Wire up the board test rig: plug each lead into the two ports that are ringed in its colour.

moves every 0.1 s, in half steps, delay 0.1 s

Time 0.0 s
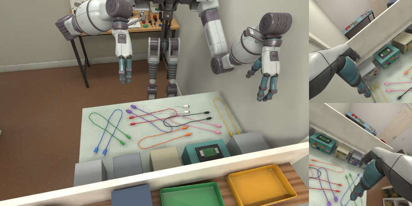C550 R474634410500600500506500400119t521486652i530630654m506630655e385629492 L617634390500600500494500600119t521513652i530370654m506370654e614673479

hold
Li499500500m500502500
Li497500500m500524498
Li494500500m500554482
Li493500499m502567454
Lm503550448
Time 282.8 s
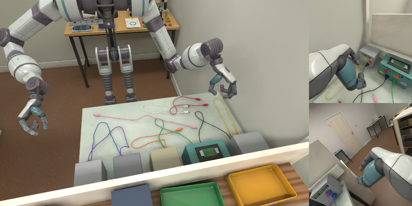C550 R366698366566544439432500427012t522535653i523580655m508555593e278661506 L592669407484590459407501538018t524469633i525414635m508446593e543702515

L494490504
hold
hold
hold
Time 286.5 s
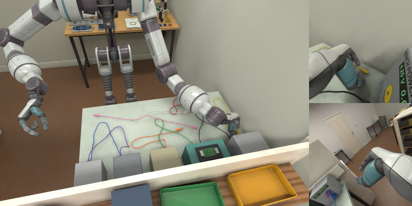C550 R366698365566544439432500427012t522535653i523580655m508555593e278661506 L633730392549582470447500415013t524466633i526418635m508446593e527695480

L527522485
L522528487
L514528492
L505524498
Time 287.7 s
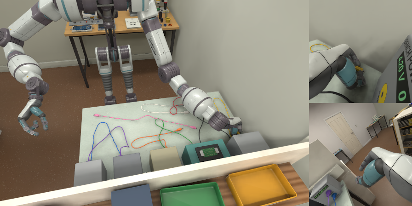C550 R366698366566544439432500427012t522535653i523580655m508555593e278661506 L639737389549582469447500415007t525462633i526422635m508446593e531691476

Li501505500
Lt499498500i501505500
Lt499497500i500505500
Lt499500500i500501499
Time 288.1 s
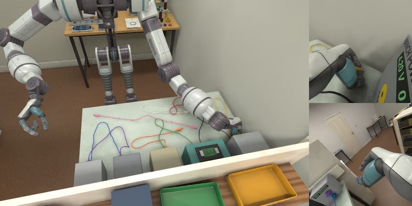C550 R366698366566544439432500427012t522535653i523580655m508555593e278661506 L639737389548582469447500415003t525461633i527427636m508446593e531691476

Lt499498499i500503498m500500498
Lt500495498i501505497m500501496
Lt500494498
Lt500493498i501506498m500500496
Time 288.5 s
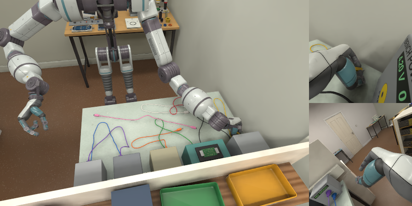C550 R366698366566544439432500427012t522535653i523580655m508555593e278661506 L639737389548582469447500415001t525460632i527430634m508446590e531691476

Lm500500496
Lt499494498m500500496
Lt499493498i501506498m500500496
Lm500500496
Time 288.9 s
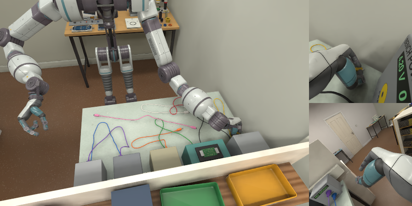C550 R366698365566544439432500427012t522535653i523580655m508555593e278661506 L639737389548582469447500415000t526459632i527430635m508446585e531691476

Lm500500496
L500502500t500497499i501503499m500500499
Lt500500499i500500499m500500502
L499500502t500501500i500499500m500500503
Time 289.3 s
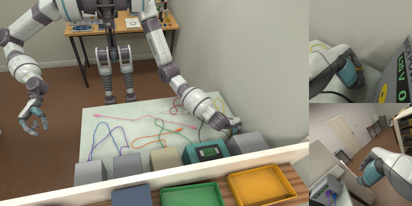C550 R366698365566544439432500427012t522535653i523580655m508555593e278661506 L639737389549582469447500415000t526459633i527430635m508446582e531691476

L496500505t500501500
L493498508t500501500i500499500
L490500509t500501500
L493502508i500499499
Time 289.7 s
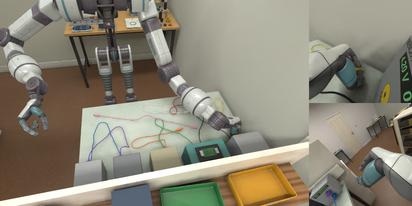C550 R366698365566544439432500427012t522535653i523580655m508555593e278661506 L638737390548582469447500415002t526460633i527429635m508446584e530692477

L497504503t500501500
hold
Lt498497501i500501501m500499509
Lt498494501i500504501
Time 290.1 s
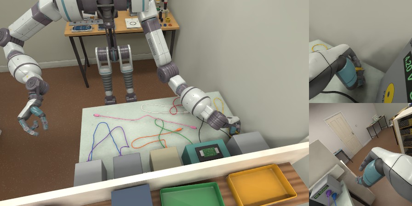C550 R366698365566544439432500427012t522535653i523580655m508555593e278661506 L637737391548582469447500415003t526461632i527428634m508446584e529693477

hold
Lt499499499i500501499
Lt500497498i501503497m500500498
Lt500494497i501505496m500501496
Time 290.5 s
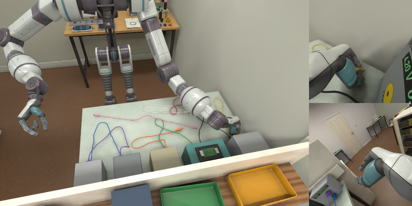C550 R366698366566544439432500427012t522535653i523580655m508555593e278661506 L637737390549582469447500415001t525459634i527429636m509445593e529693477

Lt500493497i501506497
Lm500500496
Lm500500496
Lm500500496
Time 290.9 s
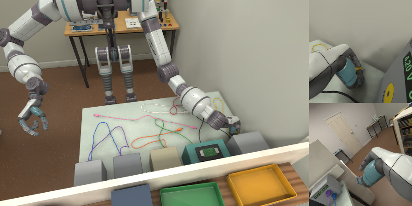C550 R366698365566544439432500427012t522535653i523580655m508555593e278661506 L637737391548582469447500415000t526458633i527430635m509446588e529693477

Lm500500496
hold
L500496500t500488495i502511495m500500496
L500484500t502480490i504518489m500499497
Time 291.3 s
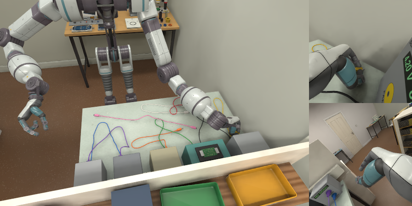C550 R366698365566544439432500427012t522535653i523580655m508555593e278661506 L637737391548582469447500415000t526458633i527430635m509446584e529693477

L495468502500504500500t502479489i504519488m500499497
L486454508500514500500t501482491i503517490m500499497
L474448514500524500500t501487494i503513493m500500497
L461448519500532500500t500489495i501512494m500499497
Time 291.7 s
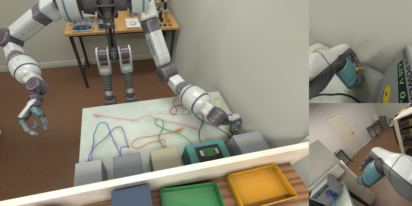C550 R366698365566544439432500427012t522535653i523580655m508555593e278661506 L635731391546582467442500419000t526456633i529430635m509445579e528695480

L451452518500536500500t500486493i500514492m500499499e484546577
L442462512500538500500t501484492i501516491e484542577
L435472501500538500500t502481490i504518489e485536569
L432482494500538500500t503479488i504520487
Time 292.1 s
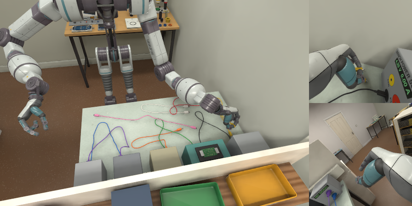C550 R366698366566544439432500427012t522535653i523580655m508555593e278661506 L625721394537582457424500435000t525456633i529430636m509444578e525704494

L430492487500538500500t502477487i502522486
L432498483497538501500i504522485
L436510478499538502500t504477487
L441522474500538500500e500512547
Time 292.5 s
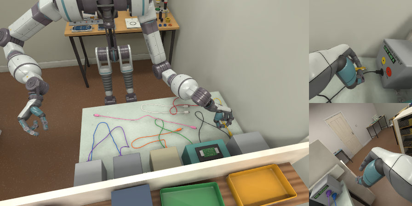C550 R366698365566544439432500427012t522535653i523580655m508555593e278661506 L611720391525582448410500457000t524456633i528430636m509444578e521709505

L447534470500538500500e507508543
L454544468499538502500e512506541
L464552471499534502500e515504535
L473552475497530501500
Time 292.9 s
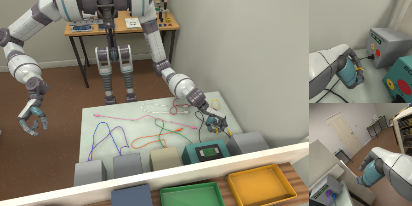C550 R366698365566544439432500427012t522535653i523580655m508555593e278661506 L600726385511582444402500481000t524456633i528430636m509444578e522711513

L483548483497522501500
L492542493
L499530497t502488494i502512493
Lt500501500i500501500
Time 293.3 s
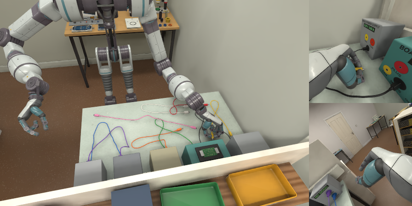C550 R366698365566544439432500427012t522535653i523580655m508555593e278661506 L596735382504582443400500494000t524456633i528430636m509444578e524711517

L502504501i500499500
hold
Lt500500499i500499500
Lt500501500i500499500
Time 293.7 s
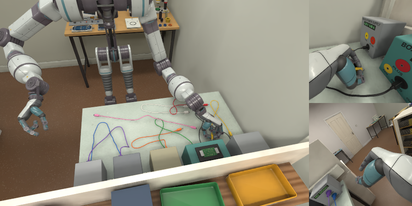C550 R366698365566544439432500427012t522535653i523580655m508555593e278661506 L596736382504582443400500494001t524458634i528428636m509444578e523712518

Lt500505499i499495499m500500501
Lt500509500i499490499m500501506
Lt500507500i499492499m500503509
Lt500502500i499496500m500501510
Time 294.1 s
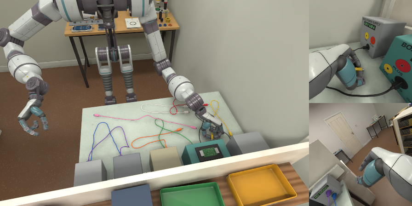C550 R366698365566544439432500427012t522535653i523580655m508555593e278661506 L596736382504582443400500494011t524464633i527421635m509445581e523712518

Lm500500509
Lt500498500
hold
Lm500500502
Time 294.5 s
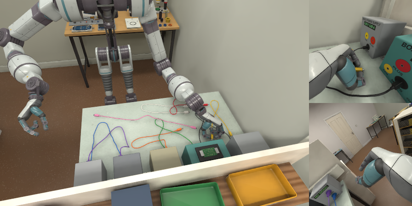C550 R366698365566544439432500427012t522535653i523580655m508555593e278661506 L596736382504582443400500494011t524464633i526419635m509445592e523712518

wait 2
L501500503504510500500
L500500506509520499500
L503500510511528500500
L501502509511528500500
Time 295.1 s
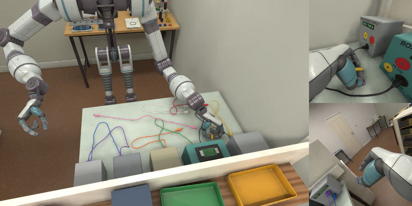C550 R366698365566544439432500427012t522535653i523580655m508555593e278661506 L596736382501583445400501500011t524464633i526419635m509446593e526711519

L504500508509528499500
L502500507508526501500
L502502505506516500500
L501504503
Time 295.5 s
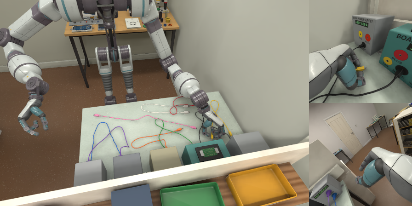C550 R366698365566544439432500427012t522535653i523580655m508555593e278661506 L596737384491587451402501518011t524464633i526419635m509446593e536708524

hold
hold
Li500502500
Lt500497500i501505500
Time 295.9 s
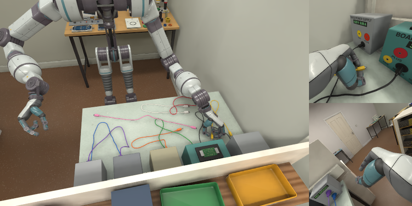C550 R366698366566544439432500427012t522535653i523580655m508555593e278661506 L596737384490588453402500521010t525463633i526419635m509446593e537707525

hold
Li501505500
Lt499498500i500505500
Lt499498500i500505500
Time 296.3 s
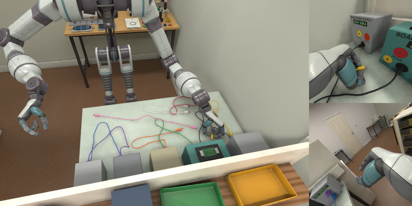C550 R366698366566544439432500427012t522535653i523580655m508555593e278661506 L596737385490588453402500521006t525461633i527424635m509446593e537707525

Lt499497500i500505500
Lt499497500i500505500
Lt499500501i500501500
Lt500498499i501503498m500500499
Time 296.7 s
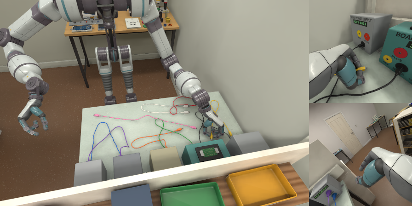C550 R366698366566544439432500427012t522535653i523580655m508555593e278661506 L596737384490588453402500521001t525459633i527430636m509446593e537707525

Lt500495498i501506497m500500496
Lt500492497i501508496
Lm500500496
Lm500500496
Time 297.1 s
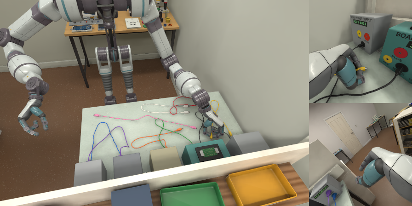C550 R366698365566544439432500427012t522535653i523580655m508555593e278661506 L596737384490588453402500521000t525459632i527431635m509445590e537707525

Lm500500496
Lm500500496
Lm500500496
hold
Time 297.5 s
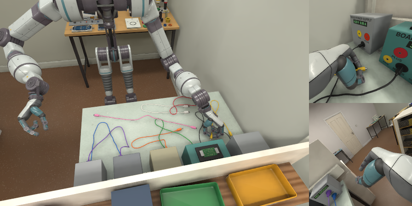C550 R366698365566544439432500427012t522535653i523580655m508555593e278661506 L596737384490588453402500521000t524458632i527431636m509445585e537707525

L500494500t501488495i502512493m500500496e509494504
L500478500t502481491i504518489m500499497e512492502
L499462497500496504500
L496456499501488509500t502485493i503515491m500499497
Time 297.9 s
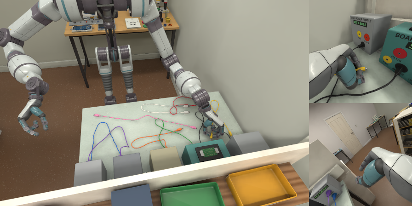C550 R366698365566544439432500427012t522535653i523580655m508555593e278661506 L596735384490588453402500521000t524458632i527431636m509445581e538706525

L491458495501480513500t502489495i503512493m500499497
L484464492501476513500t502490496
L476472489501476513500t502488495i501513492
L473478488501476515500t502486493i500515490m500500501
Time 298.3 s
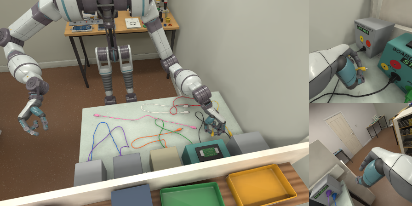C550 R366698365566544439432500427012t522535653i523580655m508555593e278661506 L594727384489587452401492510000t524457633i530431636m509444577e535707519

L470486484501476515500t502483492i500517489
L467492479499476515500t503481490i498518488
L470502476499476515500t504479489i500520486
L477506470498474516500t504483491i503517489
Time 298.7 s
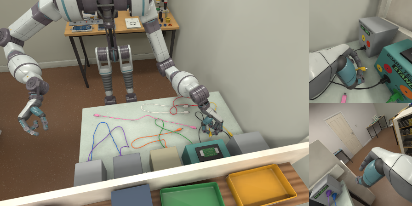C550 R366698365566544438432500427012t522535653i523580655m508555593e278661506 L589724381488585449402482493000t524457633i528431636m509444578e528708510

L487510467497476514500t503487494i502514492m500500498
L494514464495476513500t502491496i502510494
L502520467496482509500t503489495i503512493m500500499e488492459
L506516468i502511493m500500501
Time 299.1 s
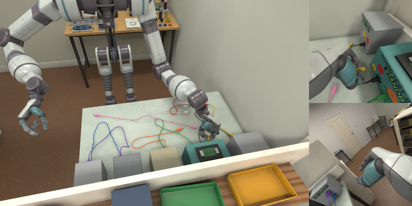C550 R366698365566544439432500427012t522535653i523580655m508555593e278661506 L585726374488583445407472478000t524458633i527431636m509444577e521707500

L507514477t503490496i502510494
L505504487t502491496
L501502496
L500500500
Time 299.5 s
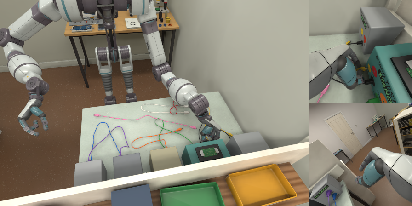C550 R366698365566544439432500427012t522535653i523580655m508555593e278661506 L586728369488582444408469474000t525458633i528431636m509444578e521706495

hold
hold
hold
L501502496503494503500
L504504491507490505500
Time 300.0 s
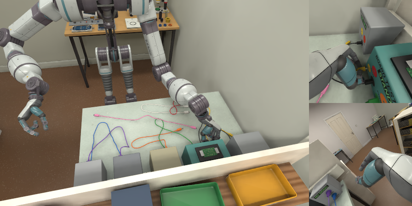C550 R366698365566544439432500427012t522535653i523580655m508555593e278661506 L586729369488582444408469474000t525458633i528431636m509444578e521706495

L502502488507492505500t502489495i502511493
L502502490t502490496i501510494
L501500492
Lt502491496
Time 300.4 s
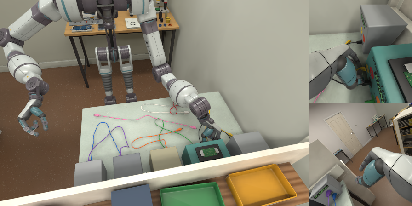C550 R366698365566544439432500427012t522535653i523580655m508555593e278661506 L586729367489584447411468469000t524458633i528431636m509444578e521704490

L502500494t502489496i502511494
L500502494t503487494i503513492
Lt502490496i502511494
Lt503487494i502513492
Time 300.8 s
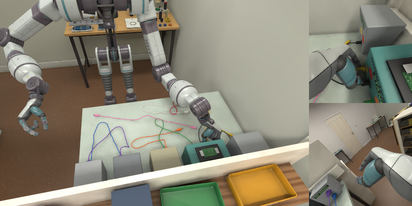C550 R366698366566544439432500427012t522535653i523580655m508555593e278661506 L587729366489584446411468469000t524457633i528431636m509444578e521703489

Lt503486493i502515491
Lt504483492i504517490
Lt504481491i504519488
Lt505479489i505520486
L501502496t505478488i505522485
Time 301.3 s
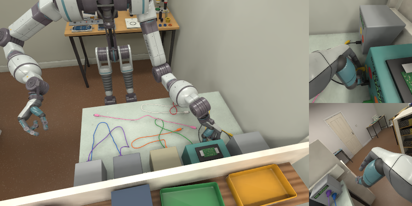C550 R366698366566544439432500427012t522535653i523580655m508555593e278661506 L587729366489584446411468469000t524457633i527431636m509444578e521703489

L501502492
L500502489
L500502487
L501502485
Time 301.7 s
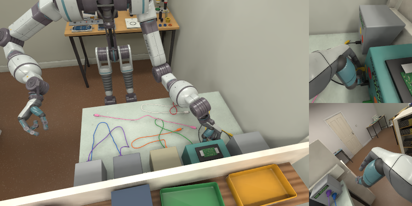C550 R366698366566544439432500427012t522535653i523580655m508555593e278661506 L587729366489584446411468469000t523457633i527431636m509444578e521703489

L501502485
L499502487
L500502487
L501502485
